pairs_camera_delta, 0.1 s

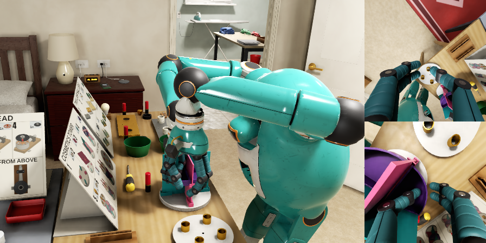R -28 189 1170, -7 94 33, -52 25 -82, 18, tips 0 -18 144, 12 17 146, -12 17 147. L 9 144 789, -4 93 37, -84 -23 49, 18, tips 0 18 146, 12 -17 146, -12 -17 146. Base. Camera 1524, 3 -93 -37

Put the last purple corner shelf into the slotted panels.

R: position x=+1 y=-14 z=-4 grip=+7 thumb thumb_x=+0 thumb_y=-7 thumb_z=+2 index index_x=+0 index_y=+0 index_z=+0 middle middle_x=+0 middle_y=+0 middle_z=-1 | L: position x=+3 y=+7 z=+14 rotation rx=-0.1 ry=+3.4 rz=+1.3 grip=+33 thumb thumb_x=+0 thumb_y=+20 thumb_z=+0 index index_x=+0 index_y=-20 index_z=+0 middle middle_x=+0 middle_y=-20 middle_z=+0 | base forward=+0 left=+0 turn_left=+0.0
